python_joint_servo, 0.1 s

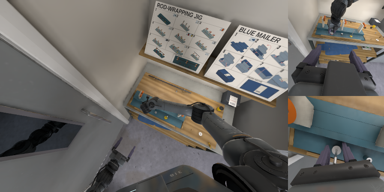R joints 33 21 -74 72 -38 -56 -57, 444 -109 41, 28 -10 -96, -33 -94 0, 40. L joints -52 31 -15 120 -16 4 -2, 201 104 201, 60 -68 -42, -75 -66 0, 94. Torso joints 649. Base. Camera 213 -17 957, 34 -11 -93, -31 -95 0
right.servo_j([0.569, 0.366, -1.295, 1.261, -0.660, -0.981, -0.988])
right.gripper.move(0.040)
left.servo_j([-0.904, 0.547, -0.267, 2.091, -0.278, 0.064, -0.034])
left.gripper.move(0.094)
torso.move(0.649)
base.move(0.000, 0.000, 0.000)

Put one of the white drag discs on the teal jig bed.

right.servo_j([0.569, 0.367, -1.294, 1.263, -0.662, -0.982, -0.987])
right.gripper.move(0.042)
